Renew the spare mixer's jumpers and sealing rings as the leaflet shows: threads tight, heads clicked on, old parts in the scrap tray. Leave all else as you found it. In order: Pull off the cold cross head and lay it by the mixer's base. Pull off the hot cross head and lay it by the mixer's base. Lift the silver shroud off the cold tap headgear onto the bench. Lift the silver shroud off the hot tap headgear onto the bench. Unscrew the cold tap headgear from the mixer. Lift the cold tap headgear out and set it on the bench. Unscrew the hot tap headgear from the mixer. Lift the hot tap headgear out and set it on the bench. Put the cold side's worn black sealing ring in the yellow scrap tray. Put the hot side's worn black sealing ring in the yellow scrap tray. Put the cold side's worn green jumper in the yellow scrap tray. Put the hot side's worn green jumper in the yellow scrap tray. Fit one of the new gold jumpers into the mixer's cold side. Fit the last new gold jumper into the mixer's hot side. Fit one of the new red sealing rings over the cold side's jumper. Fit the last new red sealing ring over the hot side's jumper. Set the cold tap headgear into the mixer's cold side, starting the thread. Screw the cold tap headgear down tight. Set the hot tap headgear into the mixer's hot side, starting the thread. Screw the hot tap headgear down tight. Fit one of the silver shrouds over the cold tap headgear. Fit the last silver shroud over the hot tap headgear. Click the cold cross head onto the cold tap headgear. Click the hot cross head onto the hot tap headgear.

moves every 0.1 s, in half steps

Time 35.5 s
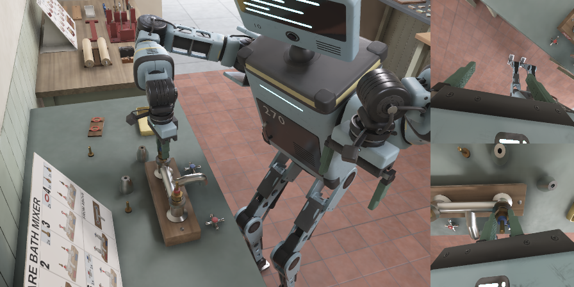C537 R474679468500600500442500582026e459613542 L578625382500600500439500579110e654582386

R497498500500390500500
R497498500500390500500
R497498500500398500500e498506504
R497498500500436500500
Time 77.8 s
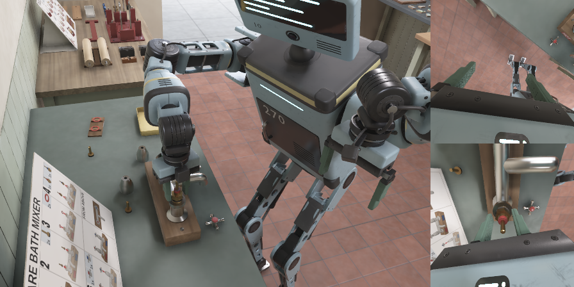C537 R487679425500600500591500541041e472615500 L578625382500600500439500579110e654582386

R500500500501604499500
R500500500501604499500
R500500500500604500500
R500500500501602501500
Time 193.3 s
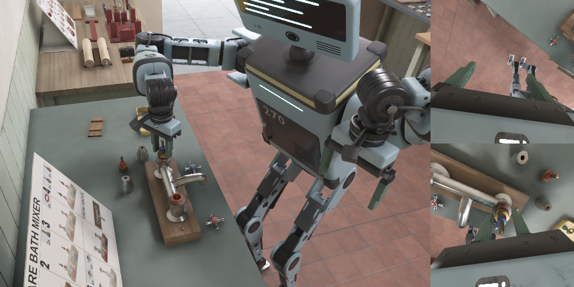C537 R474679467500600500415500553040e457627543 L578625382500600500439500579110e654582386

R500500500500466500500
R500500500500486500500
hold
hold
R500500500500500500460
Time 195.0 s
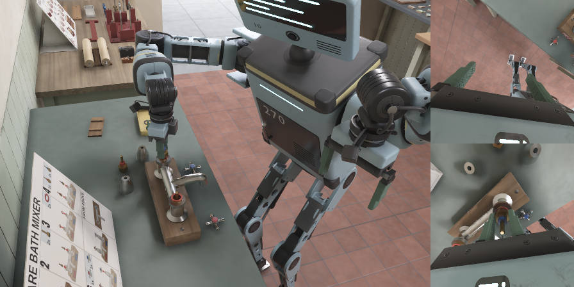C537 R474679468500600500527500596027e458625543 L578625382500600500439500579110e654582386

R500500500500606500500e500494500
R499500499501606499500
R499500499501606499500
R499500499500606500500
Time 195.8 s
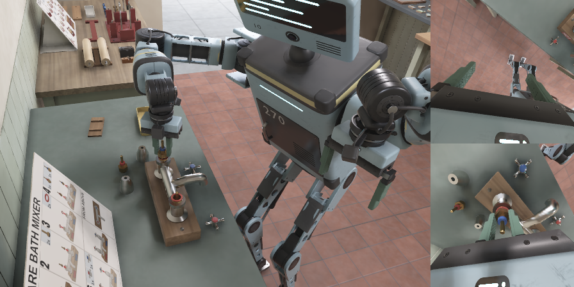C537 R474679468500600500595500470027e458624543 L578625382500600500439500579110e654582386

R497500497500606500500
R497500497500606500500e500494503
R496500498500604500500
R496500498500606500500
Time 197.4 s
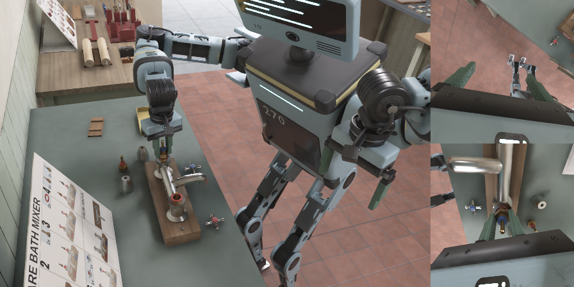C537 R474679467500600500416500445034e458621543 L578625382500600500439500579110e654582386

R499500501
hold
R500500500500486500500
R500500500500446500500
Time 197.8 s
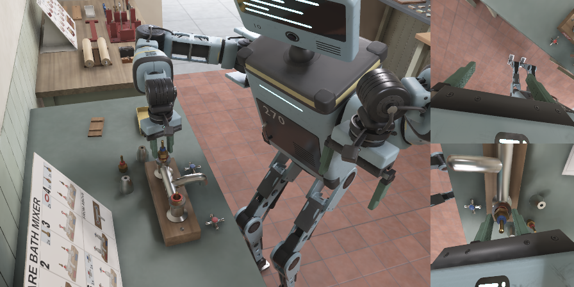C537 R474679467500600500419500442040e458621543 L578625382500600500439500579110e654582386

R500500500500412500500
R500500500500398500500e500500500
R500500500500396500500
R500500500499396501500
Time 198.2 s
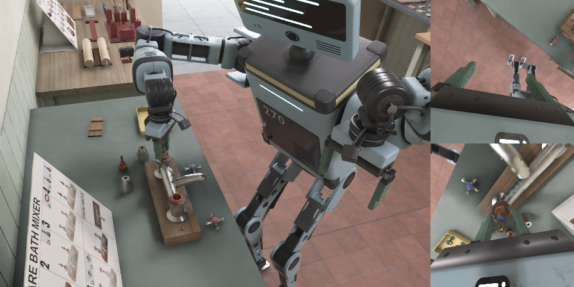C537 R474679467501600500478500403040e458622543 L578625382500600500439500579110e654582386

R500500500499396501500
R500500500500398500500
R500500500500398500500e500498500
R500500500500396500500
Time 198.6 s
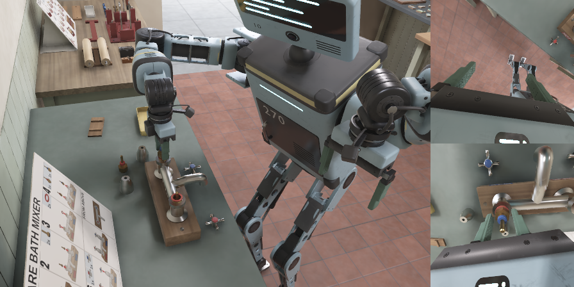C537 R474679467501600500553500415040e458623543 L578625382500600500439500579110e654582386

R500500500500396500500
R500500500499396501500
R500500500499396501500e500500500
R500500500500396500500
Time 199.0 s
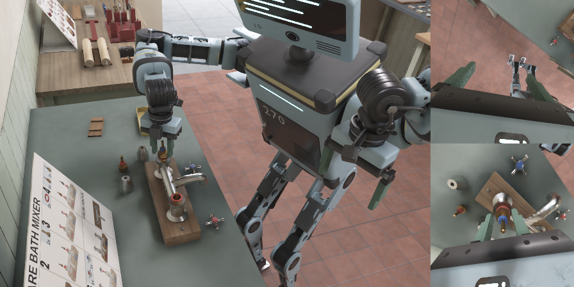C537 R474679468500600500598500478040e458624543 L578625382500600500439500579110e654582386

R500500500500396500500
R500500500500396500500
R500500500500398500500e500498500
R500500500500398500500
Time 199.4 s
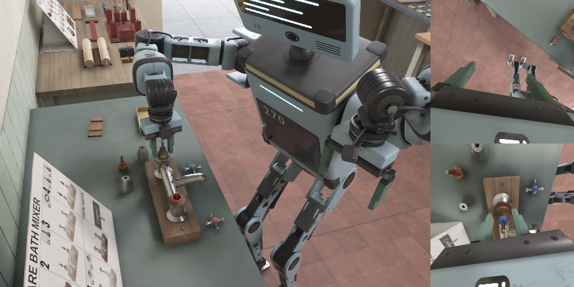C537 R474679468500600500584500554040e458624543 L578625382500600500439500579110e654582386

R500500500500396500500
R500500500500396500500
R500500500500396500500e500500500
R500500500500398500500
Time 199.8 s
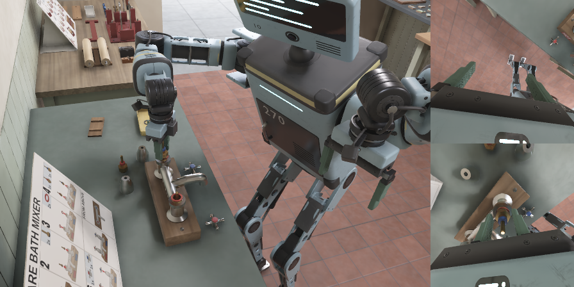C537 R474679467500600500520500598040e457625543 L578625382500600500439500579110e654582386

R500500500500396500500
R500500500500396500500
R500500500500396500500e500498500
R500500500500396500500
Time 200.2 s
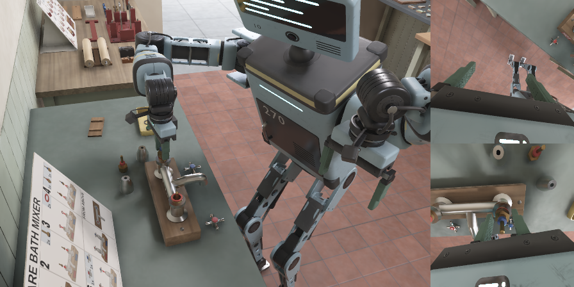C537 R474679467500600500445500583040e457626543 L578625382500600500439500579110e654582386

R500500500500406500500
R500500500500436500500
R500500500500466500500
R500500500500486500500
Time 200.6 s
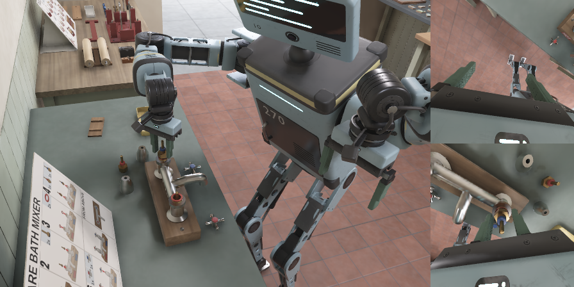C537 R474679467500600500411500546040e457627543 L578625382500600500439500579110e654582386

hold
hold
R500500500500502500460
hold
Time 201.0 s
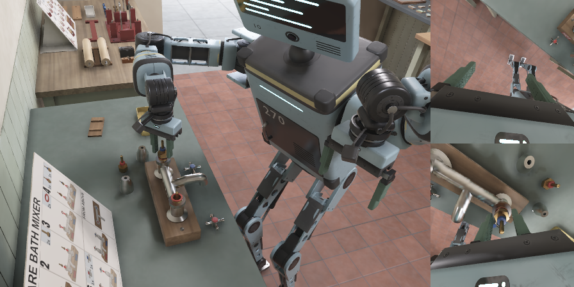C537 R474679467500600500410500544038e457627543 L578625382500600500439500579110e654582386

R500500500500500500500
hold
R499500501500514500500
R499500501500554500500e501490499
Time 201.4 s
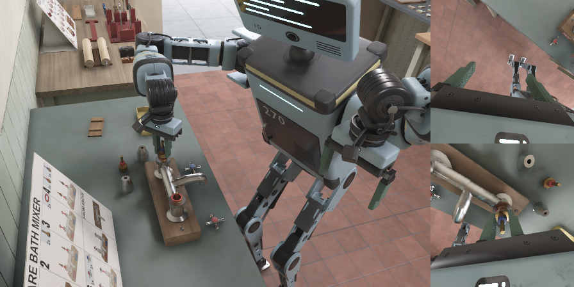C537 R474679467500600500412500548026e457627543 L578625382500600500439500579110e654582386

R499500501500590500500
R499500501500604500500
R499500501500606500500
R499500501500606500500
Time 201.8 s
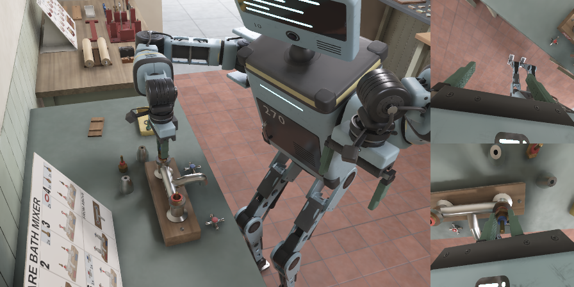C537 R474679467500600500467500595026e457626543 L578625382500600500439500579110e654582386

R500500500500604500500e500494500
R500500500500606500500
R500500500500606500500
R500500500500606500500
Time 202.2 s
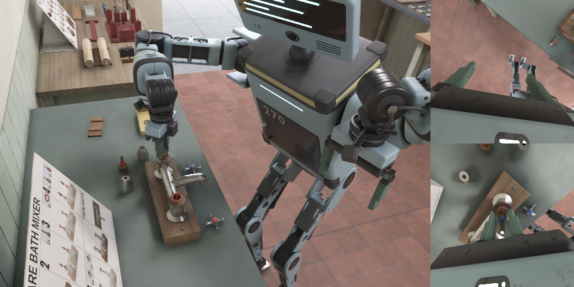C537 R474679468500600500545500589026e457625543 L578625382500600500439500579110e654582386

R499500499500606500500e500494500
R499500499500606500500
R499500499500604500500
R499500499500606500500
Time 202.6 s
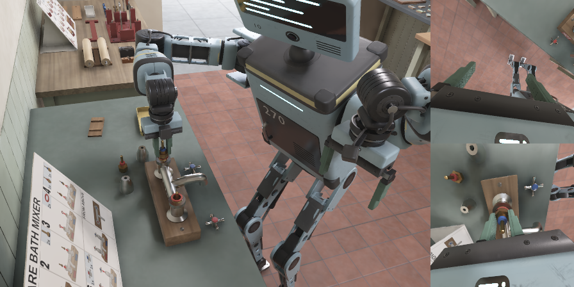C537 R474679468500600500596500529026e458625543 L578625382500600500439500579110e654582386

R499500499500606500500e500492503
R499500499500606500500
R499500499500604500500
R499500499499604499500
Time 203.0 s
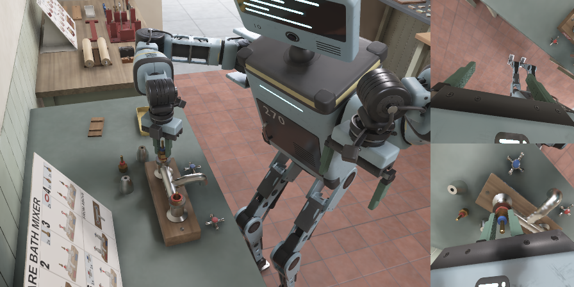C537 R474679468500600500587500452026e458624543 L578625382500600500439500579110e654582386

R499500499499606499500e501494499
R499500499500608500500
R497500500500606500500
R497500500500606500500
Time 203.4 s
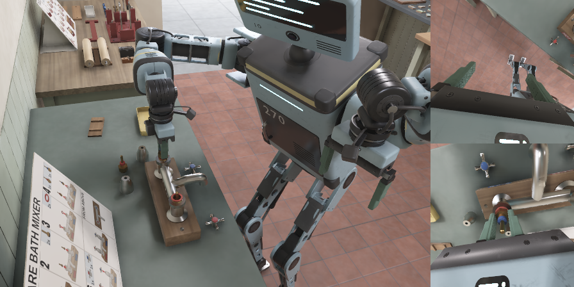C537 R474679468500600500525500403026e458623543 L578625382500600500439500579110e654582386

R497500500500606500500e501490499
R497500500500606500500
R497500500500606500500
R497500500500606500500
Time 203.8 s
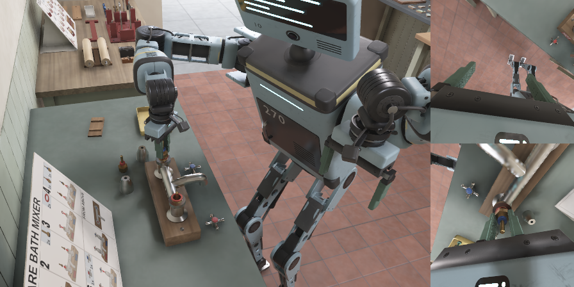C537 R474679467500600500448500415026e458622543 L578625382500600500439500579110e654582386

R497500500500592500500
R497500500500552500500
R497500500500516500500
hold
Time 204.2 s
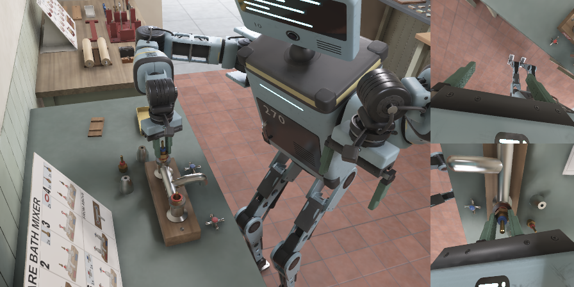C537 R474679467500600500417500445026e458622543 L578625382500600500439500579110e654582386

R497500500500500500500
R497500500500500500515
hold
hold
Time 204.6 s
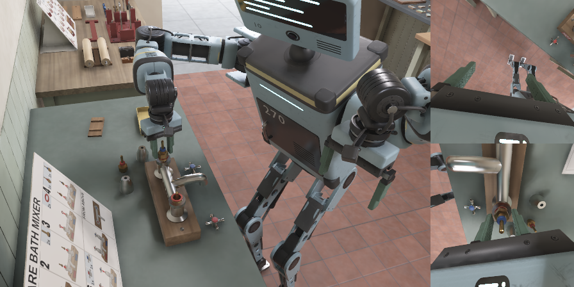C537 R474679467500600500416500445041e458622543 L578625382500600500439500579110e654582386

hold
R501500501500486500500
R501500501500446500500e500496503
R500500500500412500500
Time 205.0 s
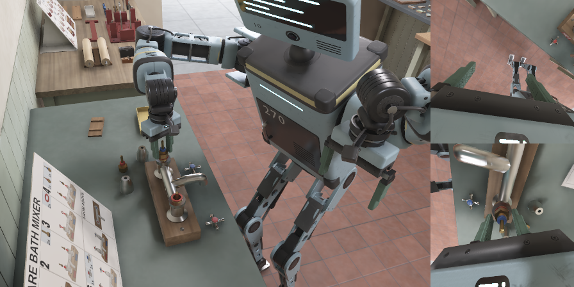C537 R474679468500600500434500424041e458622543 L578625382500600500439500579110e654582386

R500500500500398500500
R500500500500396500500
R500500500500396500500e500500500
R500500500500396500500
